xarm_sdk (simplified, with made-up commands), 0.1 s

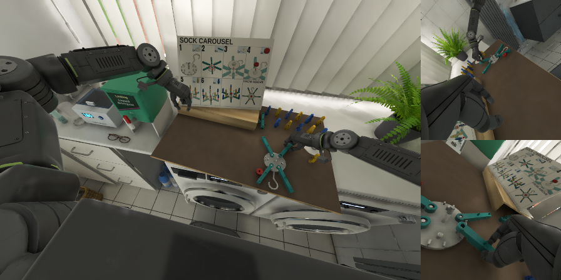R 531 -251 40, 8 11 -99, 58 80 14, 3, tips 13 29 104, 13 50 105, 6 38 53, -9 35 47, -18 35 43. L 523 218 185, 0 -1 -100, -1 100 -1, 14, tips 12 -21 104, 12 -58 105, 6 -36 62, -8 -34 55, -18 -33 50. Base. Head 13 54. Camera 125 16 571, 57 13 -81, 22 -98 0
right.set_servo_cartesian([531.2, -250.5, 39.6, 172.1, 0.1, 143.8])
right.set_gripper_position(28)
right.move_thumb(12.8, 28.8, 104.2)
right.move_index(13.1, 50.4, 104.8)
right.move_middle(5.7, 37.8, 52.6)
right.move_ring(-8.8, 35.2, 46.9)
right.move_little(-18.4, 34.9, 42.9)
left.set_servo_cartesian([523.3, 217.5, 184.6, -179.7, -0.1, -179.7])
left.set_gripper_position(143)
left.move_thumb(12.5, -20.9, 104.2)
left.move_index(12.5, -58.0, 105.1)
left.move_middle(5.6, -36.2, 62.5)
left.move_ring(-8.0, -34.1, 55.2)
left.move_little(-17.9, -33.0, 50.1)
base.move(0.0, 0.0, 0.0)
head.move(12.6, 54.4)

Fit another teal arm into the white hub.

right.set_servo_cartesian([531.1, -250.1, 32.8, 172.4, 0.2, 143.5])
right.set_gripper_position(4)
right.move_thumb(14.4, 41.9, 100.0)
right.move_index(14.9, 39.0, 100.6)
right.move_middle(5.6, 37.3, 53.2)
right.move_ring(-9.0, 35.4, 46.8)
right.move_little(-18.0, 34.9, 42.8)
left.set_servo_cartesian([523.3, 217.3, 184.7, -179.6, -0.1, -179.7])
left.set_gripper_position(142)
left.move_thumb(12.5, -21.3, 104.2)
left.move_index(12.4, -57.8, 105.1)
left.move_middle(5.6, -36.3, 62.7)
left.move_ring(-8.1, -33.9, 54.5)
left.move_little(-17.8, -33.1, 50.2)
base.move(0.0, -0.1, 0.0)
